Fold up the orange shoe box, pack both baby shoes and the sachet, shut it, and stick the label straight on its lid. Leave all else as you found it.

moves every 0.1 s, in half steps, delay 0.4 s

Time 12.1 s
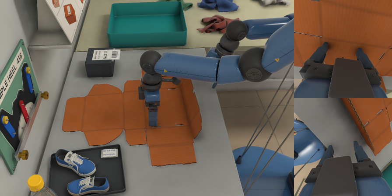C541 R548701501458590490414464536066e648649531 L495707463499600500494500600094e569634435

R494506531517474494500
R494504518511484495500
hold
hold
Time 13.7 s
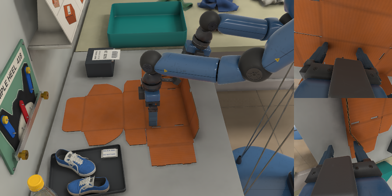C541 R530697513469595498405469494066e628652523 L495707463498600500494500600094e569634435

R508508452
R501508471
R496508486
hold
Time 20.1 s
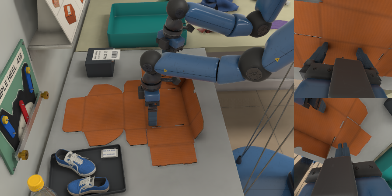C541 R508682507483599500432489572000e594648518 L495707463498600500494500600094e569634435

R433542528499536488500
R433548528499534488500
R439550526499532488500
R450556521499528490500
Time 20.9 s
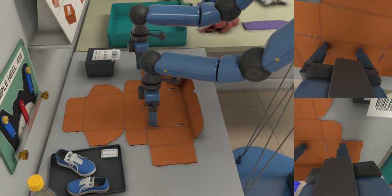C541 R484693518497600500475499597000e565632521 L495707463498600500494500600094e569634435

R495526497
R496514486
R498508478499500502500
R497506482499500511500
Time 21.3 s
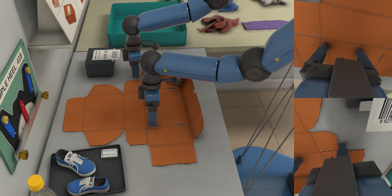C541 R479706520501600500485500599000e554621522 L495707463498600500494500600094e569634435

R497506490497500519500
R497504490496500526500
R497504490495498530500
R497502490496500532500
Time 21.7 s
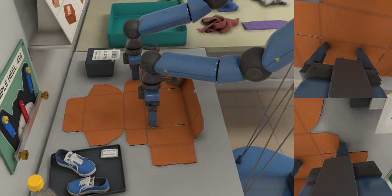C541 R479708518499600500485500599000e553620521 L495707463498600500494500600094e569634435

R501500489493514520500
R503494487489524507500
R501474481493518498500
R501456471497506490500
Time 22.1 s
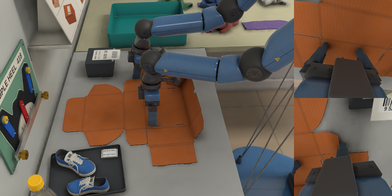C541 R479707518478598499486498599000e568634521 L495707463498600500494500600094e569634435

R501452456498500486500 L516544492501500496500
R500460444496498485500
R497474433489496482500
R492490423483494482500
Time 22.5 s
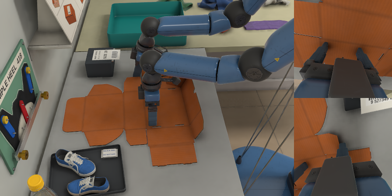C541 R480702517472596499499501600000e575639521 L495707463498600500494500600094e569634435

R487500427479492483500
R486512431475490484500
R488526437473492491500
R487540443474496496500
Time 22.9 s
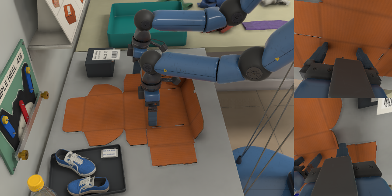C541 R480694505484598494497506600000e569635518 L495707463498600500494500600094e569634435

R491552457475498498500
R492554469477500498500
R496538485485500498500
R497516495
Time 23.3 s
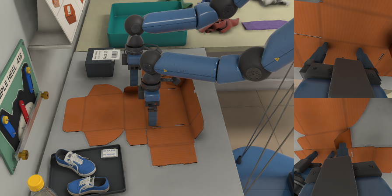C541 R478697491494597475493525597000e560627515 L495707463498600500494500600094e569634435

hold
hold
R496486507504500501500
R494462516511502503500
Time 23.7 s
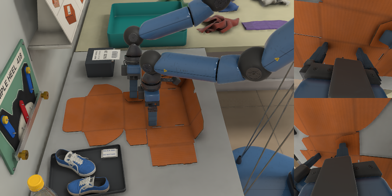C541 R478705486495592462492538592000e553620515 L495707463498600500494500600094e569634435

R494446524516502506500
R497438528518502506500
R500436531520502507500 L518524491499500498472
R504440530524502506500 L520482489500500500500
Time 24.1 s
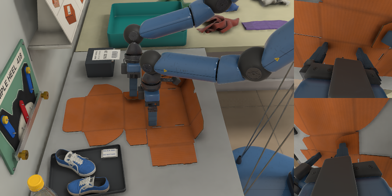C541 R478702487494593464492536593000e555621516 L495707463498600500494500600094e569634435

R514450523524496506500 L518438489501498502500
R528466513520488507500 L508400492500498506500
R543484505518480506500 L516400492498502507500
R550494501518478504500 L527416491498508507500
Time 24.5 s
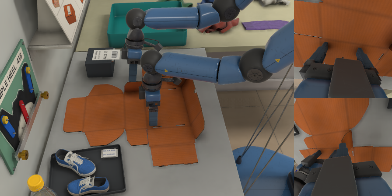C541 R477688493488597477492522597000e563630516 L497707462499600500494500600094e570635434

R551500497516478504540 L532442489498516507500
R548502494516478504540 L536468486495526505500
R542502487513476503540 L541488483495534503500
R533504485509476502540 L547496482495536503500
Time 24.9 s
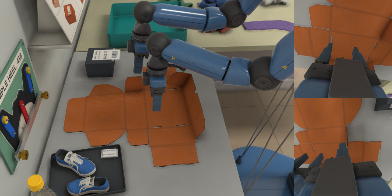C541 R484682495485598491481507598000e569635514 L500688460494600500495500600066e576640432

R526504481507474502540 L549500483495536503500
R524504479505474503528 L552500484495536503500
R521504476505474503500 L552500484495536503500
R521508476504472501500 L550502485495536503500
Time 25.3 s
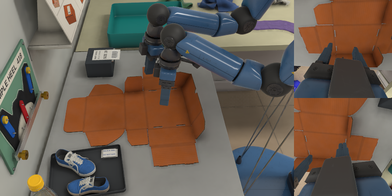C541 R494682493483599498464496593008e579641513 L508682457490599499516503599066e584644430

R520506474504472501500 L547502483495536503500
R520506474505474503500 L547504483495534503500
R521506476505474503500 L545506484495534503500
R521504476505474503500 L543510484493536504500
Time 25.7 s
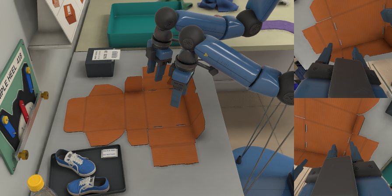C541 R499683488481598499446491584043e584643512 L519682454486599498542508590066e596649425

R518522481504478501500 L544512486493536504500
R510560489 L542514487491534504500
R501580498 L540516485491534506500
R500576500 L539516484491534504500
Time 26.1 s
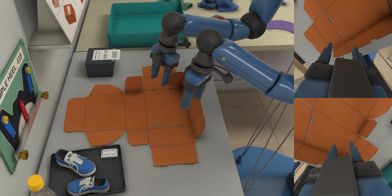C541 R503684483480598498432488572043e588645510 L528682450483598498562512578066e607652421

R501560502 L538516486491534504500
R502544501 L538518486491536506500
R502530501 L538518486491536506500
R502520501 L536516486491534504500
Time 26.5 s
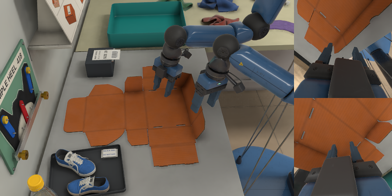C541 R505697481480598498425486565043e591646510 L539686447478597497581520554066e619653416

R502518501 L530518490491532504500
R503526505 L525524491491532504500
R504532507 L516542492493526504500
L506574492
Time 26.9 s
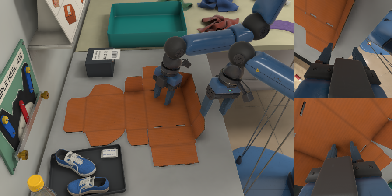C541 R505706481480598498425486565043e591646511 L547689444473596497592527529066e630652410

L498576494
L497542497500500500500
hold
hold
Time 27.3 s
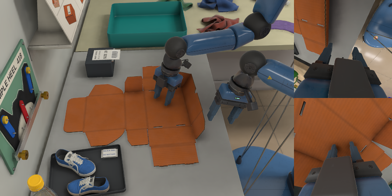C541 R505706481480598497425486565042e591646511 L552697442469595498595531508066e639650405

hold
hold
hold
L492500502
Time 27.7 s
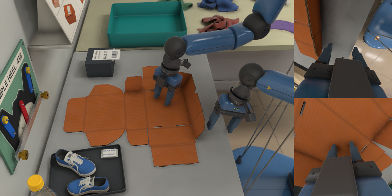C541 R505706481480598497425487565043e591646511 L552705441469595498595532507066e640650404

L490500503
hold
hold
hold
L480490480
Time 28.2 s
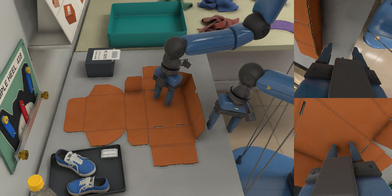C541 R505706481480598497425487565043e591646511 L552705441468595498595532507066e640650404

L462480465499502498500
L447474472
L438472493
L439474518
L446476539
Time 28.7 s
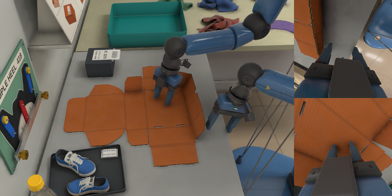C541 R505706481480598497425487565043e591646511 L550704440469595498595532507066e640650405

L458482554
L469488564
L485498568
L496506565500500500474
